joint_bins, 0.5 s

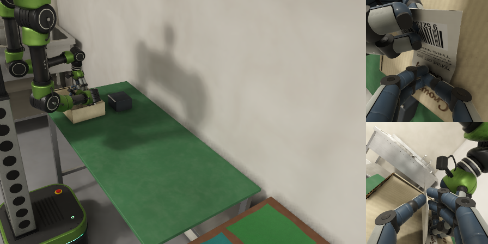R joints -28 -8 85 63 -82 -49, 323 150 145, 7 100 0, 69 -5 72, 0, tips 0 -9 145, 12 7 146, -12 5 146. L joints 2 -10 109 -7 -104 -83, 389 166 102, 4 -54 -84, -19 82 -54, 0, tips 0 -1 143, 12 -6 147, -12 -7 146. Torso joints 795. Base. Camera -262 -1655 1071, 54 66 -52, 81 -58 9

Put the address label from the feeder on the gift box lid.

128 128 128 128 128 128 44 128 118 128 128 134 128 128 137 128 128 128 128 128 128 128 1 128 128 128 128 127 128 128 128 128 128 128 128 128
